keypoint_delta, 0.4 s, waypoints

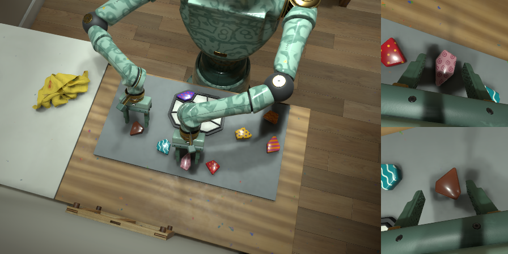R -243 1018 372, -11 88 -47, -97 0 23, 69. L -43 1019 221, -8 85 -53, -99 -1 15, 60. Base. Camera 1097, -3 95 32, 100 3 0

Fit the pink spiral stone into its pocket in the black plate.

R500500499500501501500501502 L494531491499500502499500499 B500500500
